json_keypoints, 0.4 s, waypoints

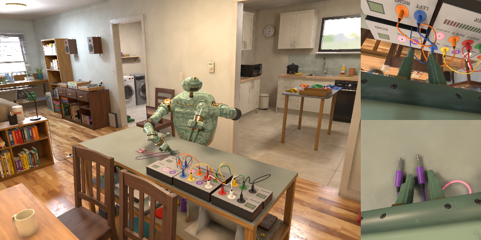R 544 24 17, -49 49 -72, 70 71 0, 27. L 715 256 212, 55 -13 -83, 25 97 1, 27. Base. Camera 2008 837 758, -86 -43 -28, -44 90 -3
{"right": {"points": [603.0, -34.2, 104.0, 527.7, 7.7, 17.3, 560.4, 40.9, 17.5]}, "left": {"points": [648.9, 271.9, 310.7, 720.5, 278.4, 211.9, 708.9, 233.3, 211.5]}, "base": [0.0, 0.0, 0.000]}

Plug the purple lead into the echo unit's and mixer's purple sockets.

{"right": {"points": [603.3, -33.6, 99.1, 528.0, 8.3, 12.4, 560.7, 41.6, 12.6]}, "left": {"points": [648.9, 272.2, 310.5, 720.5, 278.7, 211.7, 708.9, 233.6, 211.3]}, "base": [0.0, -0.1, 0.000]}
